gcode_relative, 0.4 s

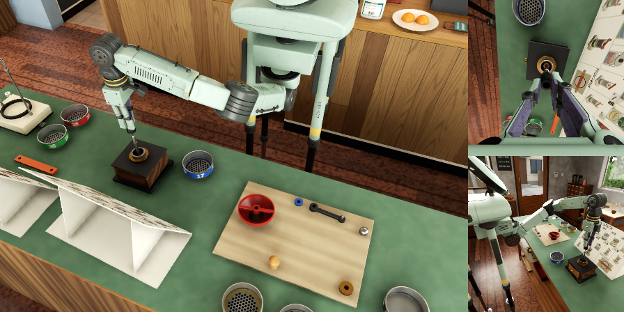R 575 -387 1044, 0 0 -100, 100 10 0, 18. Base. Camera 1274 216 1812, -63 -24 -74, -33 94 -2

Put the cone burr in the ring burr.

G91 G1 X-0.1 Y-0.2 Z-5.0 A0.0 B0.0 C0.0 S9.8
